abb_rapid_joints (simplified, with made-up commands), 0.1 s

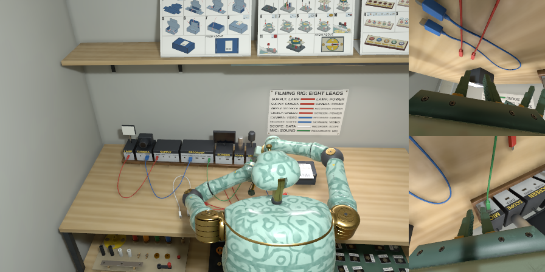R joints 117 14 -110 73 102 -59 92, 708 -25 86, 48 23 -84, 12 94 33, 17. L joints 78 19 -65 113 77 -84 46, 518 -76 91, 35 -62 -70, 88 48 1, 30. Torso joints 188. Base. Camera -747 218 1262, 82 2 -57, 0 -100 -4
T_ROB_R: MoveAbsJ [117.3,13.8,-109.7,72.9,101.5,-58.9,92.0], v10, fine, tool0;
T_ROB_R: g_MoveTo 16.7;
T_ROB_L: MoveAbsJ [78.2,19.3,-65.1,113.3,77.1,-83.6,46.1], v10, fine, tool0;
T_ROB_L: g_MoveTo 29.7;
Set_torso [187.8];
Set_base [0.0,0.0,0.0];

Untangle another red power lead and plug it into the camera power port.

T_ROB_R: MoveAbsJ [116.5,15.2,-110.0,73.6,100.3,-58.0,91.5], v100, fine, tool0;
T_ROB_L: MoveAbsJ [75.2,15.2,-67.2,108.8,72.1,-79.9,41.5], v300, fine, tool0;
Set_base [0.0,-0.1,0.0];
